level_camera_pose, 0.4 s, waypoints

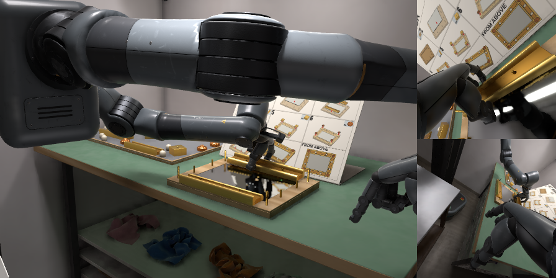R 293 289 590, -2 100 0, -62 -1 78, 71, tips 17 -13 122, 29 105 124, 6 43 75, -13 40 67. L 142 365 1120, -19 96 19, -51 7 -86, 24, tips 17 -18 108, 26 -73 109, 6 -45 63, -14 -43 56. Base. Camera 393, 0 25 97, 100 -1 0
R573572398498600500438499578071t500500500i500500500m500500500r500500500 L535591530481596519449507414024t500500500i500500500m500500500r500500500 B500500500

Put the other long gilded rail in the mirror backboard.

R573572398498600500438499578070 L536593530481596519449507414009t500490497i499509497
